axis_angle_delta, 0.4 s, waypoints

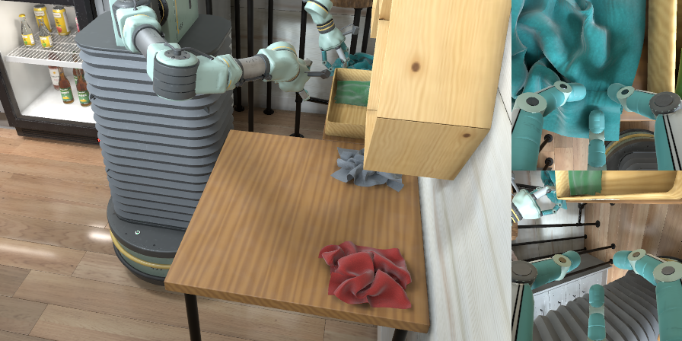R 480 -132 159, 12 77 -63, -44 -53 -73, 40, tips 0 -28 147, 24 14 147, -24 14 147. L 583 273 23, 43 0 -90, 45 -87 21, 28, tips 0 22 147, 19 -11 147, -19 -11 147. Base. Camera 621 -1411 846, -16 77 -62, 98 21 0

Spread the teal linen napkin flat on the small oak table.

right position: -0.1 0.0 0.0; gripper: 4.1; index: -0.1 -0.1 0.0; middle: 0.0 0.0 0.0
left position: -0.3 -0.1 0.5; rotation: 0.10 -0.40 -0.91 2.2; gripper: 3.1; thumb: 0.0 0.0 -0.1; index: 0.0 -0.1 0.0; middle: -0.4 -0.3 0.2
base: 0.0 0.0 0.0
